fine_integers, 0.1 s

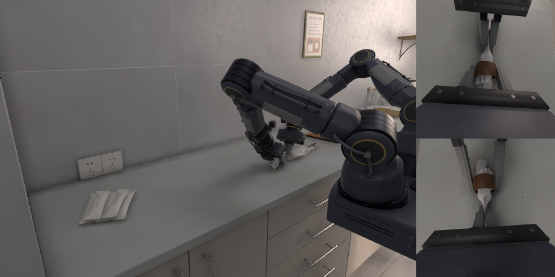R 491 -56 21, -9 49 -87, 99 16 -1, 5. L 483 4 26, 11 -70 -70, -99 -16 0, 45. Base. Camera -206 880 430, 77 -58 -27, -60 -80 -3
49108,-5567,2071,-17484,-20601,-4602,470,48255,361,2581,19106,-16356,8007,4483,0,0,0

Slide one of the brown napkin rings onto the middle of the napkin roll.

49128,-5575,2076,-17479,-20599,-4608,0,48398,-941,2537,19108,-16358,8004,3492,1,-8,-3
